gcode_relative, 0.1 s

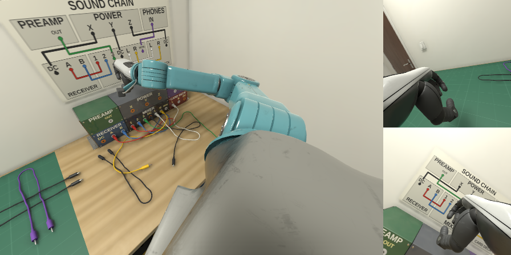R 535 -429 255, 61 -12 -78, 68 -41 60, 11, tips 17 28 107, 17 66 107, 6 43 74. L 525 242 119, 38 -28 -88, -90 -32 -29, 12, tips 17 -28 107, 17 -66 108, 6 -44 74. Base. Head -68 45. Camera 112 -75 511, 26 -66 -71, -93 -37 0

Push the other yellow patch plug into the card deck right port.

T1 G91 G1 X2.1 Y9.6 Z-8.0 A-1.1 B0.3 C3.0 S11.1
T2 G91 G1 X0.0 Y0.0 Z0.0 A0.0 B0.0 C0.0 S11.7
